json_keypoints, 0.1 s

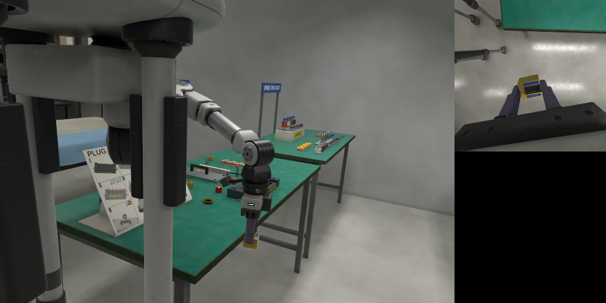R 451 -202 122, 0 0 -100, 98 19 0, 40. Base. Camera -303 -457 523, 89 40 -22, 42 -91 6
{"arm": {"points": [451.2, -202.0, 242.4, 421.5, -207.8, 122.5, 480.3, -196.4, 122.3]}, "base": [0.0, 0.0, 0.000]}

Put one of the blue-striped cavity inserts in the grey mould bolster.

{"arm": {"points": [451.1, -202.3, 243.2, 441.0, -204.3, 123.2, 460.7, -200.5, 123.2]}, "base": [3.1, -38.1, 0.047]}
